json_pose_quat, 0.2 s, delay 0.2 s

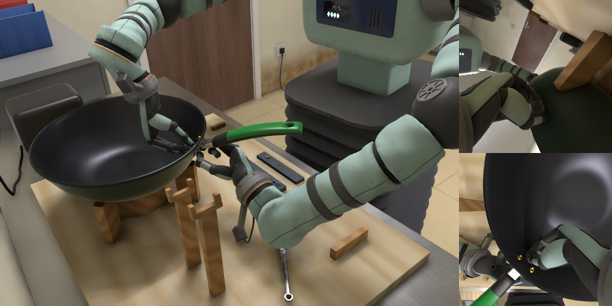R 498 -47 1005, -51 72 -47, 30 -36 -88, 0, tips 11 38 103, 18 43 105, 4 44 105. L 487 -36 997, 53 -78 34, 84 53 -12, 2, tips 15 -29 91, 15 -49 92, 5 -37 61. Base. Camera 831 484 1397, -52 -65 -56, -75 66 -7
{"right": {"position": [0.498, -0.047, 1.005], "rotation": [0.495, -0.811, -0.275, 0.148], "gripper": 0.000, "thumb": [0.011, 0.038, 0.103], "index": [0.018, 0.043, 0.105], "middle": [0.004, 0.044, 0.105]}, "left": {"position": [0.487, -0.036, 0.997], "rotation": [0.697, 0.234, 0.527, -0.427], "gripper": 0.002, "thumb": [0.015, -0.029, 0.091], "index": [0.015, -0.049, 0.092], "middle": [0.005, -0.037, 0.061]}, "base": [0.000, 0.000, 0.000]}

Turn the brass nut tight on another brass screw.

{"right": {"position": [0.496, -0.045, 1.004], "rotation": [0.495, -0.811, -0.275, 0.149], "thumb": [0.013, 0.041, 0.102], "index": [0.017, 0.041, 0.104], "middle": [0.004, 0.043, 0.105]}, "left": {"position": [0.486, -0.036, 0.998], "rotation": [0.701, 0.237, 0.523, -0.423], "gripper": 0.000, "thumb": [0.015, -0.030, 0.090], "index": [0.016, -0.043, 0.092], "middle": [0.005, -0.037, 0.062]}}
